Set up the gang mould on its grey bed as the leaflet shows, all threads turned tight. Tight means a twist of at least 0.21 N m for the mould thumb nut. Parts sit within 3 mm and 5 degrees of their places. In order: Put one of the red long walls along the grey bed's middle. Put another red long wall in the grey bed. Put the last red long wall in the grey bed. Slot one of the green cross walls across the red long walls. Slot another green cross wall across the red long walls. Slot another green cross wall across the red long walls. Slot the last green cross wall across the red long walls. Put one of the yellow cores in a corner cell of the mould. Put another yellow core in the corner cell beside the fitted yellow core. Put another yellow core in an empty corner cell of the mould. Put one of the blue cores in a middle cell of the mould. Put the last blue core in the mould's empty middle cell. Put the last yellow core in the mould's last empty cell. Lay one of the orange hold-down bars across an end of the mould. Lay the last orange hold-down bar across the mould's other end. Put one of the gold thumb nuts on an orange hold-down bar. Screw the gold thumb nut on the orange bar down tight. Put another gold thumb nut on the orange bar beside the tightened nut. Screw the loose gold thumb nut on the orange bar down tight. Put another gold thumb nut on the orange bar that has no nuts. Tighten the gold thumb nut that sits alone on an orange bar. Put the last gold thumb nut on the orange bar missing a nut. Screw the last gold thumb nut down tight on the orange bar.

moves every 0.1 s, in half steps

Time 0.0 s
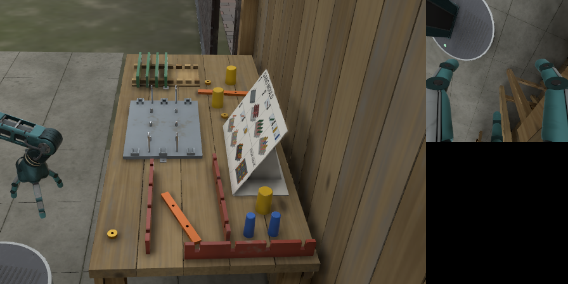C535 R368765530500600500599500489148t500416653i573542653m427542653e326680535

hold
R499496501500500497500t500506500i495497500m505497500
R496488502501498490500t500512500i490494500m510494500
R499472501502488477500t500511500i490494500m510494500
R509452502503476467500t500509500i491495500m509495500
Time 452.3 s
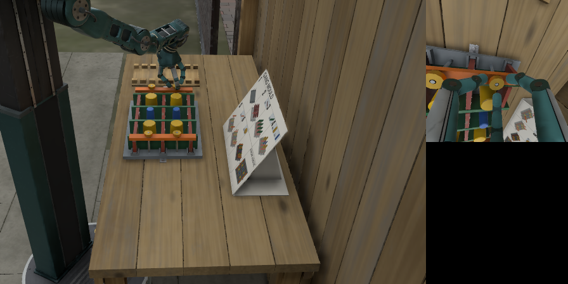C535 R470737679524597497596476487040t500471652i524514652m476514652e439666624

R500500497500392500500
R500500497500394500500
R500500497500394500500
R501498499500394500500
R501498499500392500500
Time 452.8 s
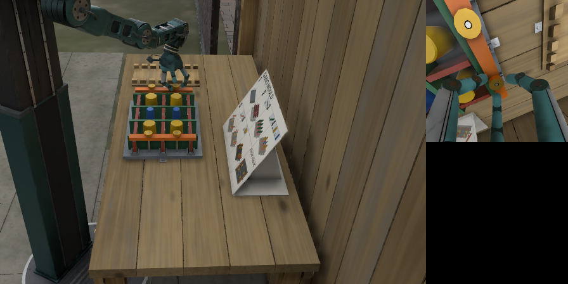C535 R471737679515597519563476574040t500471652i524514652m476514652e440661627

R501500499500392500500
R501500499500394500500
R501500499500394500500
R501500501500392500500
R501500501500392500500
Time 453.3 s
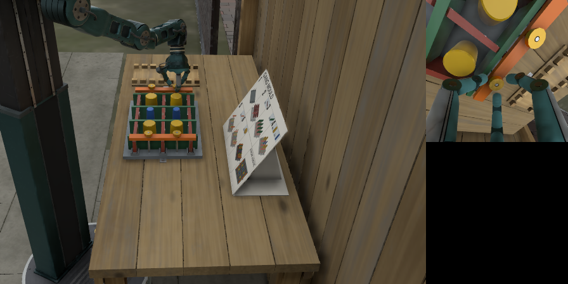C535 R471737679492597523471475592040t500471652i524514652m476514652e438663627

R501500501501394499500
R501500501501394499500
R501500501500392500500
R500498503500392500500
R500500503501394499500
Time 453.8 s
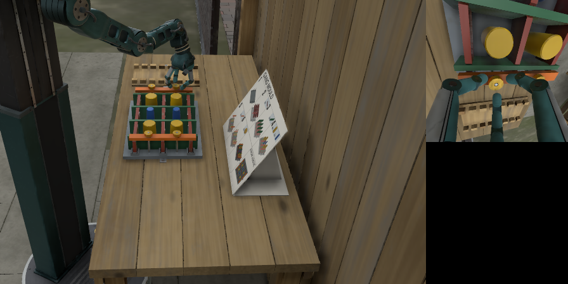C535 R471737680476597506406475524040t500471652i524514652m476514652e436667624

R500500503501394499500
R499500501501396499500
R500500500500412500500
R500500500500436500500
R500500500501466499500
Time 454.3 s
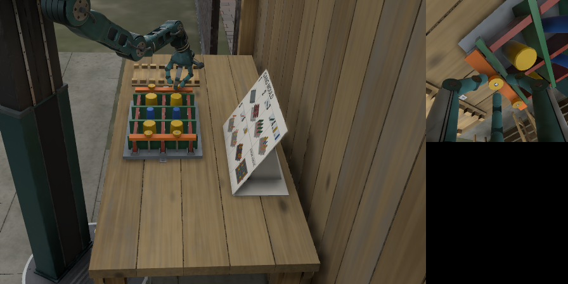C535 R471737680479597488416476451040t500471652i524514652m476514652e435671622

R500500500500488500500
hold
hold
hold
R500504497501504501500t500505500i495497500m505497500
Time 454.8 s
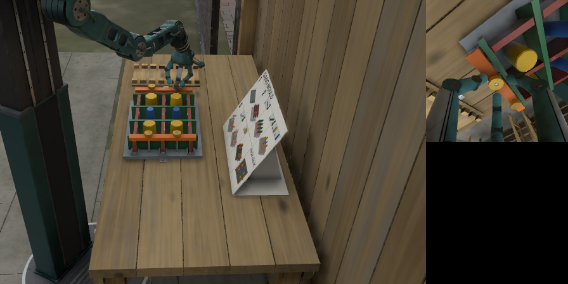C535 R471737680479597487417475450040t500471652i524514652m476514652e435671621

R500506497503506500500t500510500i491495500m509495500
R501504499501512499500t500511500i490494500m510494500
R500500500500522500500t500501500i497498499m503498499
R499500499499540501500t500503498i495497497m506496496
R500502497499558501500t500506496i493496495m509495494
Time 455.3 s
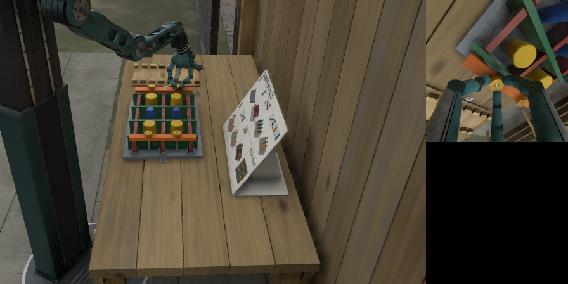C535 R471738680476597494407475471026t500477652i517510652m483510652e435671621

R498502496500580500500m507496496
R498500496500598500500t500508497i492495496m508495497
R498500496499606501500
R498502496499606501500t500509497i491494496m509494496
R497502497499608501500t500510496i490494495m511493495
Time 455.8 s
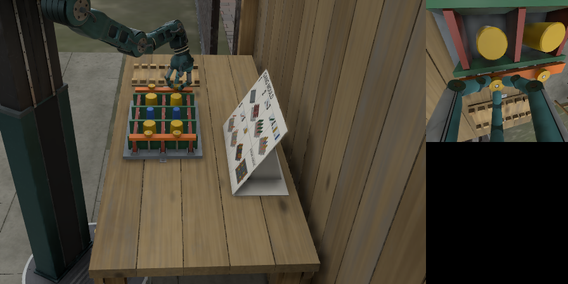C535 R471738679480597515421475557024t500479652i517510651m483510652e436668624

R497500497499608501500t500511496i488493495m512492494
R497500497499606501500
R496502499499606501500i489493495
R496502499499608501500i489493494
R496500499499608501500
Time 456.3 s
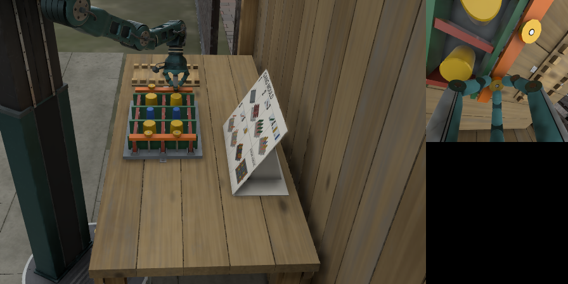C535 R471738679502597525506475597024t500479652i517510652m483510652e438663626

R497500500499608501500
R497502500500608503500
R497500500501608501500
R499500501500606500500
R499502501499606501500i489492494m512492494
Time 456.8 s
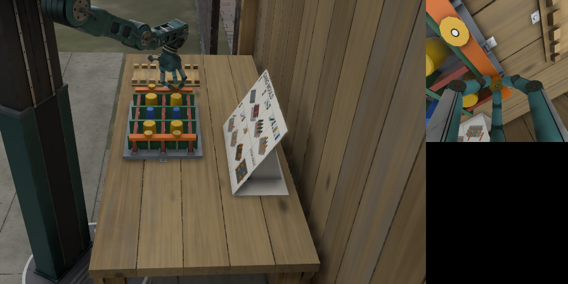C535 R470738679521597512585476547024t500479652i517510652m483510652e439662626

R500500503501608501500i489492494m511492494
R500500503501608501500i489492494m511492494
R500500503501604501500i489492494m511492494
R501500501500588500500i489492494m511492494
R501500501500566500500i489492494m511493494
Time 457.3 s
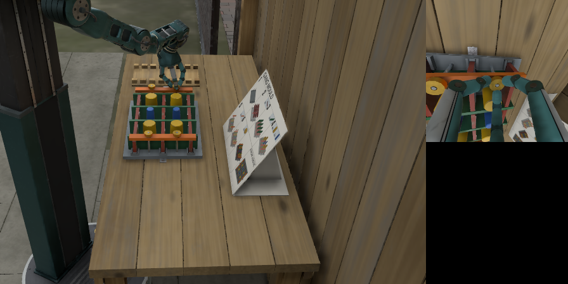C535 R470738680522597490590476462023t500479652i517510652m484509651e439666623

R500502500501538499500i489491494m510493495
R501502499t500510495i489491494m510493495
Rt500507497i493493497m506495498
Rt500504498i496495498m503498499
Rt500503499i497497499m502498500
Rt500501499i499499499m501499499
Rt500499500i500500499m500500499
Ri501500500
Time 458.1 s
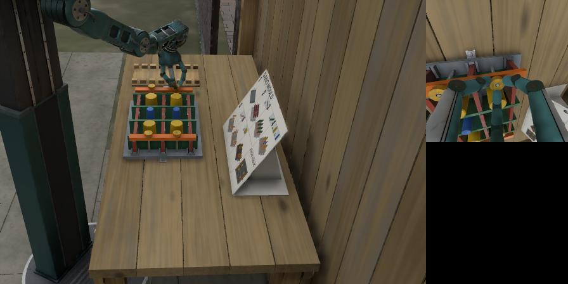C535 R470738680521597489585476453025t500478652i518510651m483510651e439667623

Rt500498500i501501500m499501500
Rt500498500i502501500m498501500
Rt500497500i502501500m497502500
Rt500498500i502501500
R503500500
hold
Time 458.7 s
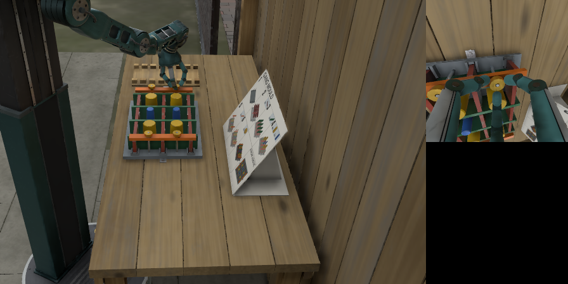C535 R470738680521597489585476453031t500476652i521512652m480512651e439667623

R501500501500500500500
R501498501
hold
R500498500t500499500
Ri501501500m498501501
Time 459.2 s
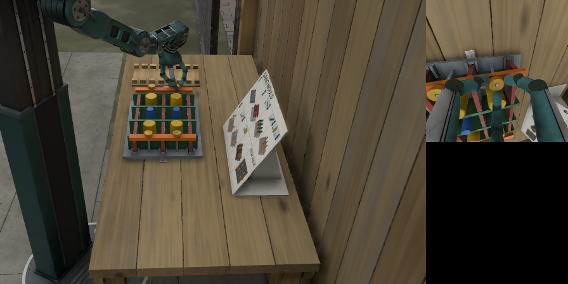C535 R470738680521597489585476453032t500475652i521512652m480512651e439667623

Rt500499500
R500500500501500501500t500499501i501501501
R501500499506500508500t500499501m498501501
R504502498509500517500
R506504497514500526500
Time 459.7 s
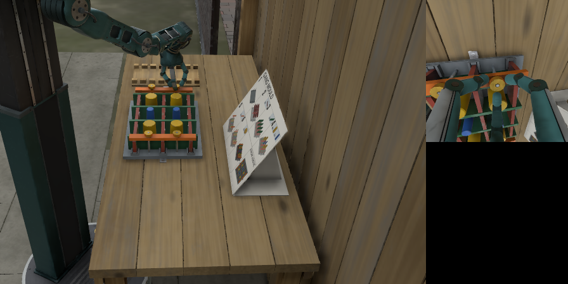C535 R470738680512599493587486452036t500474653i523513653m477513652e441667622

R506504497517500532500
R503504497512500522500
R501502499
hold
hold
